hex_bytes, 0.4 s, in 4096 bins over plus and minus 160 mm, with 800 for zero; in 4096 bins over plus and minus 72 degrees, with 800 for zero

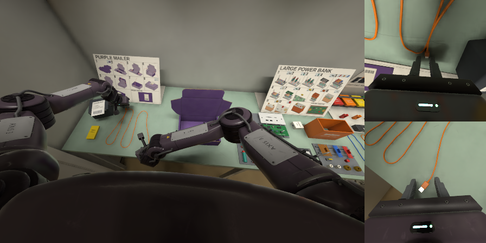R -202 667 239, -34 79 51, 83 0 56, 46. L -395 674 532, -3 94 34, -100 0 -9, 21. Base. Head 6 58. Camera 696, 0 86 52, 100 0 0

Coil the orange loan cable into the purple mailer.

79E7F987180080080096085A7FF833800800800CDF800800800800800
